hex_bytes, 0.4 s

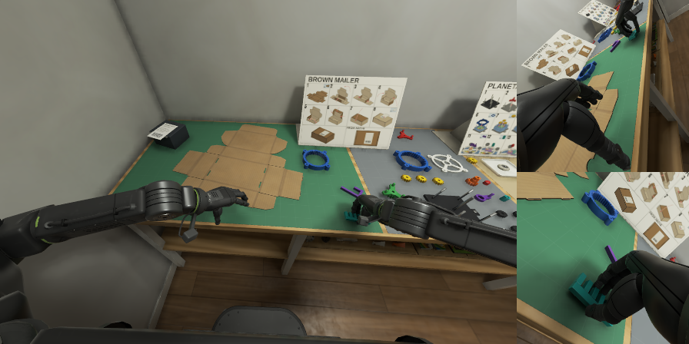R 321 506 279, 0 100 3, 10 -3 99, 23, tips 13 15 105, 19 50 106, 4 51 106, -11 47 102, -23 46 92. L -78 453 258, 17 98 11, -82 21 -53, 81, tips 13 10 103, 18 -89 104, 3 -89 105, -11 -90 102, -24 -88 86. Base. Head 2 47. Camera 526, 0 73 68, 100 0 0

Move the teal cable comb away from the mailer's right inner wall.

8027FE808800800800E607F47F28078008008008008008008018057FC8008008007F9807800800800800000800800800800800800800800800800800800800800800800800800800800
